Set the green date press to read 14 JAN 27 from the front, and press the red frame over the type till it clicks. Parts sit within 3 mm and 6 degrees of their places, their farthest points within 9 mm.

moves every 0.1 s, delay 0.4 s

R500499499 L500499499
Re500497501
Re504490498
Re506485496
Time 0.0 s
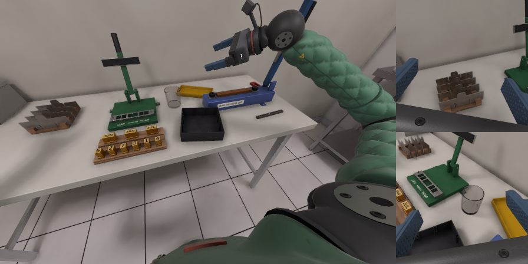C544 R511535381417539539529471591110e664574333 L336530321496518598595530499110e340640233

Re505483496
Re505484496
Re505485496
Re502487498
Re503490498
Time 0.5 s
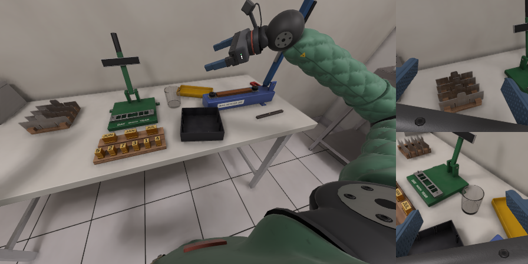C544 R511535381417539539529471591110e666569331 L336529321496518598595530499110e340640233

Re503490498
Re501489499
Re501489499
hold
Re501492500
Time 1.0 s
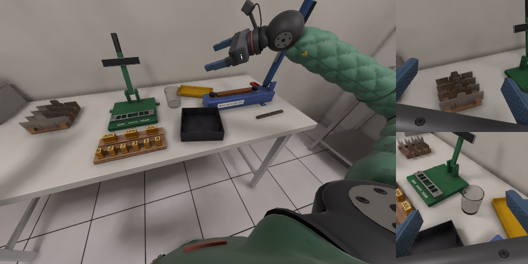C544 R511535381417539539529471591110e670559327 L336530321496518598595530499110e340640233

Re501491500
Re502491500
Re500493501
Re500492500 Le502500500
hold
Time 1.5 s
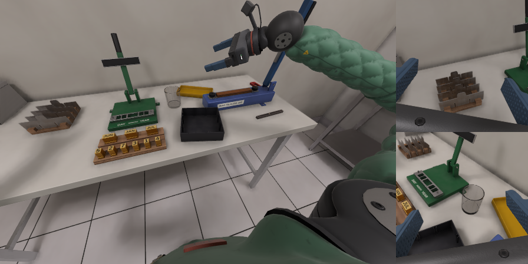C544 R511535381416539539529471591110e671553325 L336530321496518598595530499110e340640233

Re499493499
hold
Re499493500
hold
hold
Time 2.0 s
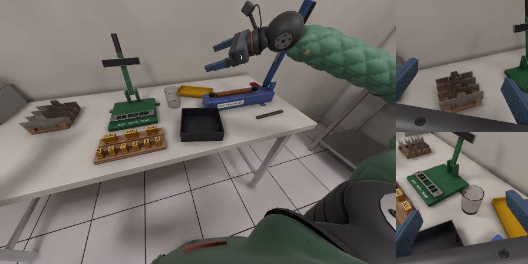C544 R511535381417539539529471591110e672551324 L336530321496518598595530499110e340640232

hold
hold
R492498496499499498500
R481497494498497496500
R467496491497494493500e471490541
R456496488496493490500e459485553
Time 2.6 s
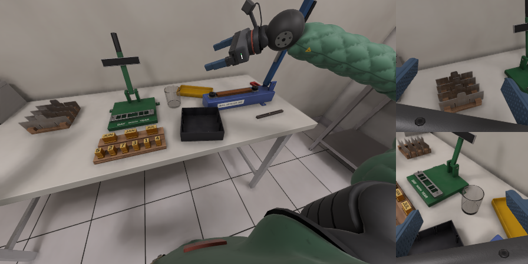C544 R511535381417539539529471591110e673547323 L336529321496518598595530499110e340640233

R450495486496492488500e449483559
R449495485495492488500e444482557
R448494484495491488500e439478554
R448494484495491487500e437477550
R450495485495491487500e436477544 L501498498
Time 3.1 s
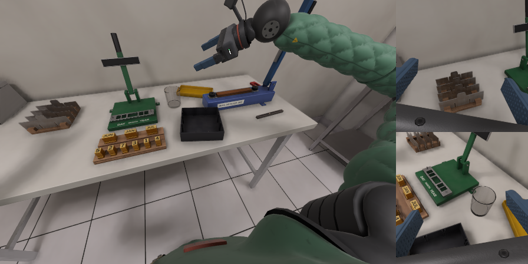C544 R496534378419551530518473595110e657542344 L336530321496518598595530499110e340640232

R450495485495491488500
R450494485495491488500
R450494485495491488500
R450494485495491488500e429478525
R452494485496492489500
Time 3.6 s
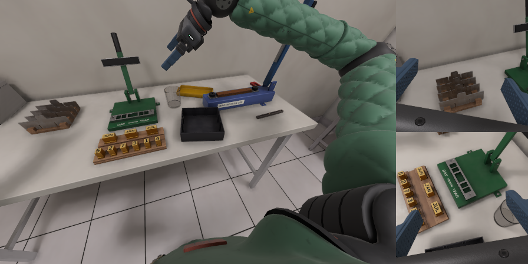C544 R469532370430570511497481598110e625529368 L336530321496518598595530499110e340640232

R454494486496492489500
R459494488496493490500
R468495490496494492500
R480496493498496495500
R492497497
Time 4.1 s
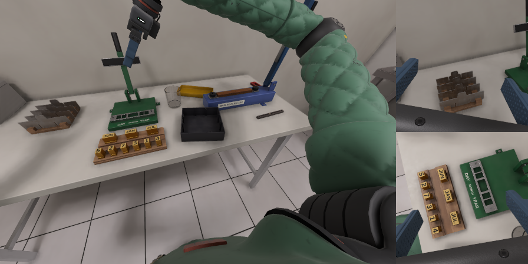C544 R443530363446584494478492597110e589518380 L336530320496518598595530499110e341640232

R499498498500500499500
R502498499500500500500
hold
R501500499500500500460
R504507495500500500460
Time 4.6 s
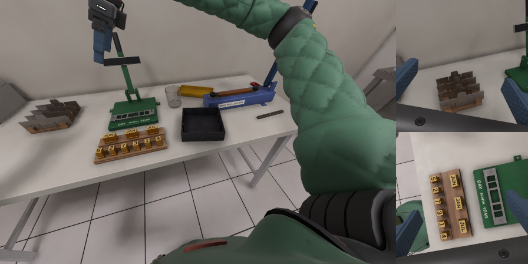C544 R430528359457589487470500595110e574514381 L337530320496518598595530499110e341639232

R508516491500500500460e506509502
R514529486e511513502
R518538482500500499460
R520544479501500498472
R520547477
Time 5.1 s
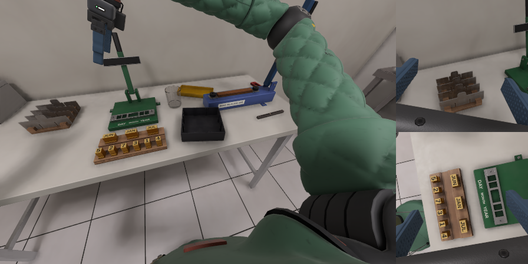C544 R431530358457589487470500595099e576515382 L337530320496518598595530499110e341639232

R521548476500501499500
R520547477500501498500e513520502
R520546478e511519501
R519546479e509522501
R517547481500500499500e507525502
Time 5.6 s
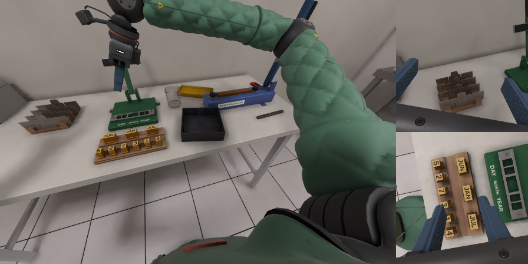C544 R439550349459590488470499595042e583523382 L336530320496518598595530499110e341640232

R514544485e505524502
R509534490500500499500
R506524495
R503511497
hold
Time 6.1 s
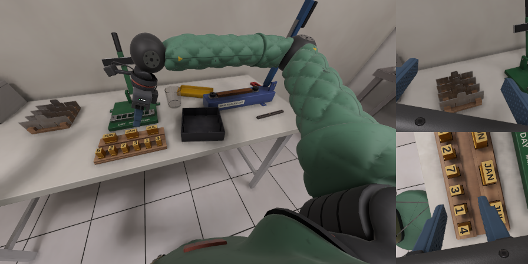C544 R449578337461591488471500596042e590535383 L336530320496518598595530499110e341640232

hold
R501499500
R501499500
hold
hold
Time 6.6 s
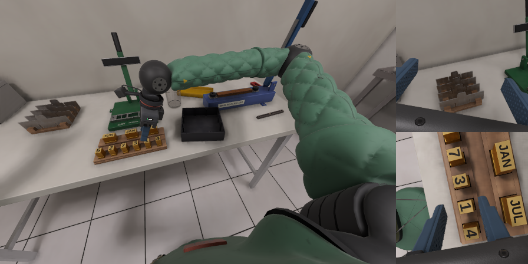C544 R450587335461591488471500596042e590538383 L336530320496518598595530499110e341639232

R502497499
hold
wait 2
R501507500
R500515500
R500520500
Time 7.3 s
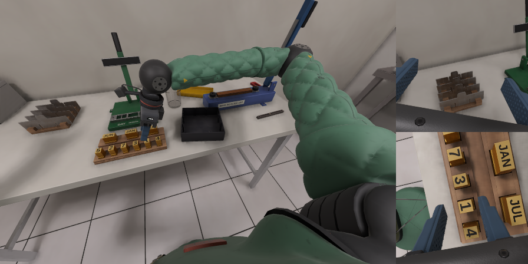C544 R451587335461591488471500596042e591538383 L336530320496518598595530499110e341639232

R501521500
R502519500
R501515500e499508501
R501508499
hold
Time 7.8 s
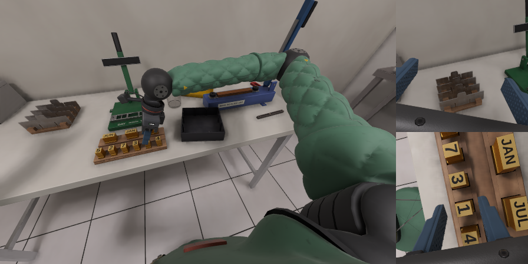C544 R450593336461591488471500596042e590542384 L336530320496518598595530499110e341639232

hold
R501498500500501500460
R501498500500501500460
R501498499501500500464
hold
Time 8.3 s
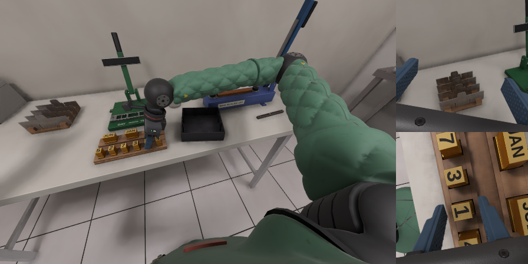C544 R450599336461591488471500596042e590545384 L336530320496518598595530499110e341639232

R501499499
hold
hold
R501491500
R501481500
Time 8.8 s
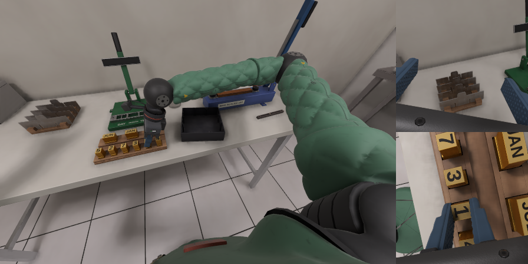C544 R450599336461592489472500596021e590545384 L336530320496518598595530499110e341639232

R500469500
R497462502
R486466513
R473477524e477491504
R465490531e472498506
R463496533e469503506
R464499533e469507506
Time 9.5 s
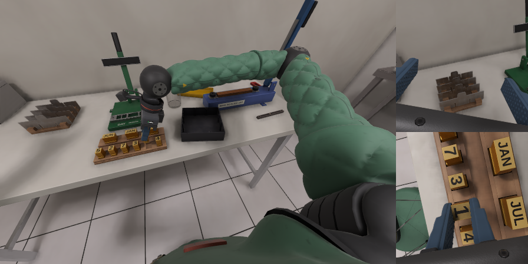C544 R449586337461592489472499596021e588538384 L336530320496518598595530499110e341639232

R463498533e467506505
R463498532e466505504
R463499533e464505503
R462498534
R464499532
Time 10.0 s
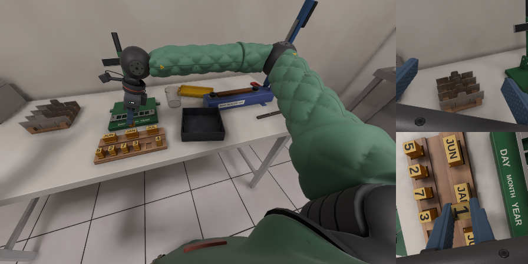C544 R432583352462592489472500596021e576537386 L336530320496518598595530499110e341640232

R470507527
R477515521
R488518512
R497516504
R502509500
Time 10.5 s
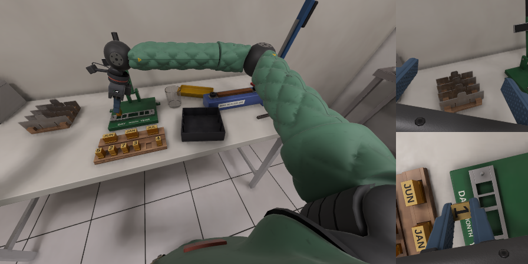C544 R410583371462592489472500596021e556539387 L337530320496518598595530499110e341639232

hold
hold
hold
R501501500500499500500
R501504500
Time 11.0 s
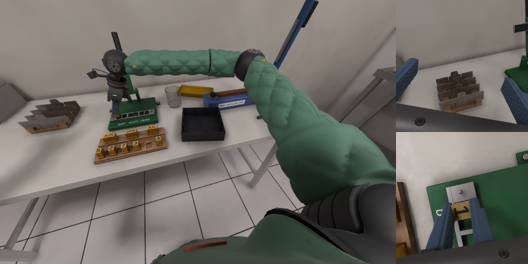C544 R406591376461592489472500596021e553543387 L337530320496518598595530499110e341639232

R501506500
R501506499
R501507499
R501507499
R501504500
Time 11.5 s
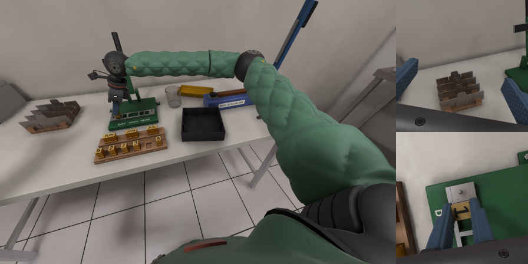C544 R405592376462592489471500596021e553544388 L337530320496518598595530499110e341639232

hold
hold
hold
R501500500501500500521
R501499500
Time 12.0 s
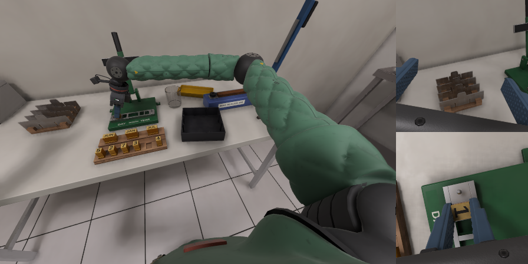C544 R405596376461592488471500596021e553547388 L337530320496518598595530499110e341639232

hold
R501498499
hold
hold
hold
hold
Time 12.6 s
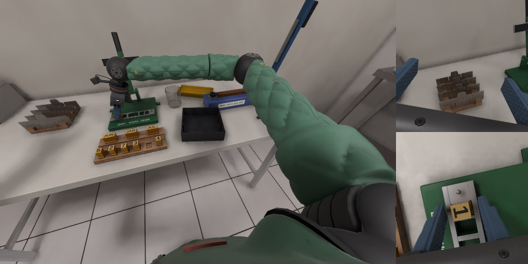C544 R405596376462592489471499596042e553546388 L337530320496518598595530499110e341639232

R501489499
R503478498e496489499
R511468493
R521468487
R533479479
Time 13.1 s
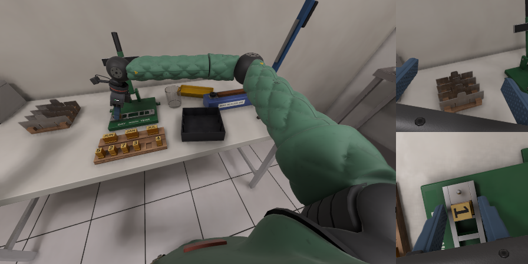C544 R405596376462592489471499596042e553546388 L337530320496518598595530499110e341639232

R543495472499500500500
R547502470
R548503469
R548503468e539503496
R547503469e537500494
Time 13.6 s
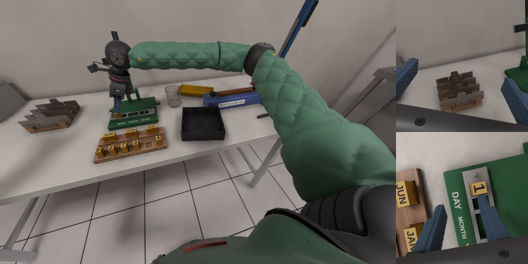C544 R416583369461592489471499596042e561538387 L337529320496518598595530499110e340638233

R547503469
R547505469
R546504470
R542505472
R531506479
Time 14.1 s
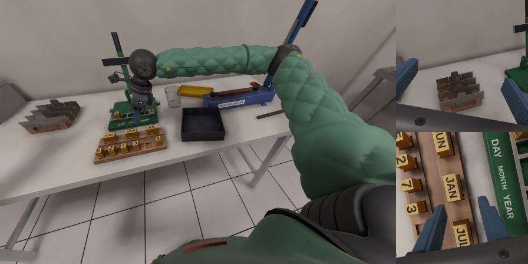C544 R442585352461591489471499596042e587538384 L336529320496518598595530499110e340639232

R521507486499500499500
R510504494
hold
hold
R501499499
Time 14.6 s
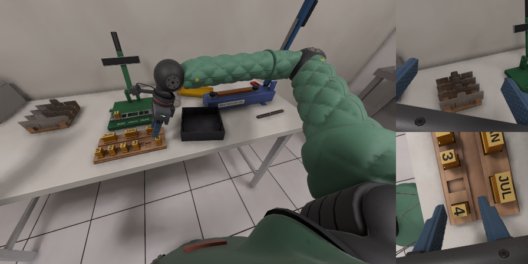C544 R460588340461591489471499596042e601540380 L336529320496518598595530499110e340639233

hold
hold
R501504499e499501501
R501510499
R501515499
R501516499
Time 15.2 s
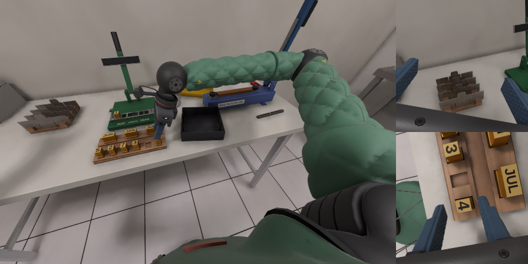C544 R461589339462592488471500596042e603541380 L336529320496518598595530499110e340639232

R501513500
R501510500
R502506499
hold
hold
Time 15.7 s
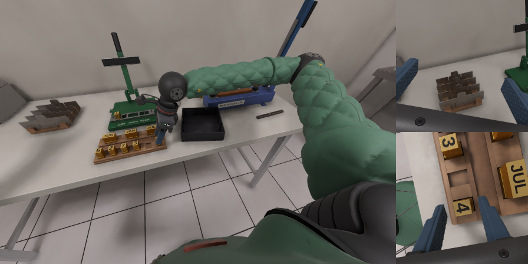C544 R461597339462592488471500596042e603545380 L336530320496518598595530499110e341640232

R501498499501500500460
R501499499501500500460
R501499499500500500462
hold
R501499500
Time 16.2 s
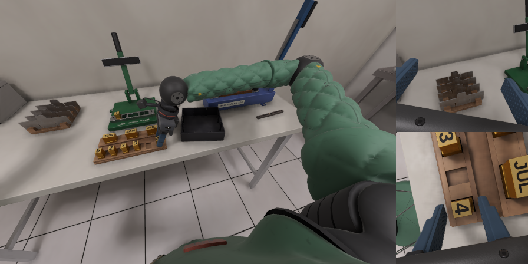C544 R461599339462592489471500596038e603546380 L336530320496518598595530499110e341640232

hold
hold
hold
R501491499
R501481500
R499468501e498484500
